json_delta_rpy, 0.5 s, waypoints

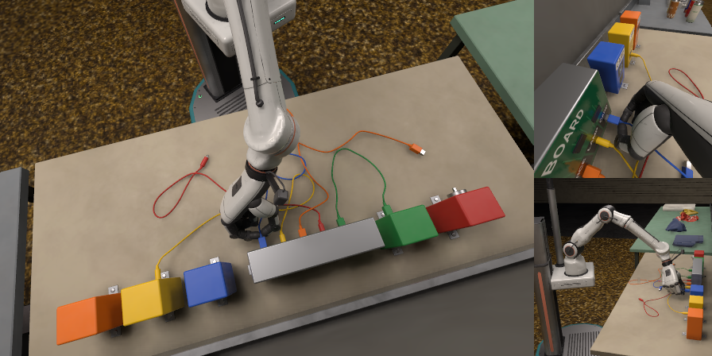R 729 -366 847, 55 4 -84, -37 -89 -28, 0, tips 24 53 156, 26 76 156, 9 62 99, -14 57 89, -30 57 80. Base. Camera 815 -381 1510, -29 16 -94, 60 80 -4

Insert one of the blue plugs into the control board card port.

{"arm": {"position": {"x": 17.2, "y": -5.3, "z": 4.0}, "rotation": {"roll": -0.3, "pitch": -0.1, "yaw": -5.0}, "thumb": {"thumb_x": 4.1, "thumb_y": 28.4, "thumb_z": -17.4}, "index": {"index_x": 5.6, "index_y": -24.1, "index_z": -17.1}, "middle": {"middle_x": 0.1, "middle_y": 0.0, "middle_z": -8.1}, "ring": {"ring_x": -0.8, "ring_y": 1.6, "ring_z": -7.7}, "little": {"little_x": -0.4, "little_y": 2.0, "little_z": -6.0}}, "base": {"forward": -0.3, "left": 0.2, "turn_left": 0.0}}
